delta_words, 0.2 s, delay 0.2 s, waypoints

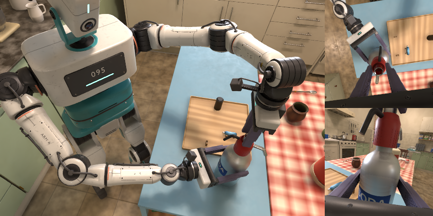R 273 728 346, 96 11 26, 26 0 -97, 96. L 259 564 345, 0 100 1, 21 -1 98, 39. Base. Camera 1677, 0 78 63, 100 0 0

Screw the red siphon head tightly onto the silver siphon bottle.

R near 1 tipaway 0 close 10 L right 0 ccw 50 B500500500
